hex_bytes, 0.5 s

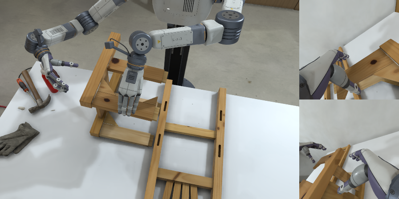R -327 786 639, 92 35 -17, -18 1 -98, 96, tips 15 -12 123, 21 105 124, 4 106 125, -13 107 121, -28 104 102. L -85 746 498, -10 99 2, 22 0 98, 96, tips 15 12 123, 21 -105 125, 4 -106 126, -13 -107 121, -28 -104 102. Base. Camera 1887, 0 83 55, 100 0 0

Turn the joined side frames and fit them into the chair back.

8008008008008008000008008008008008008008008008008008008008008008007F27F9A2D7E48057FF23B7FA79980080082A80880084380080187B8007FF83D81C800800800
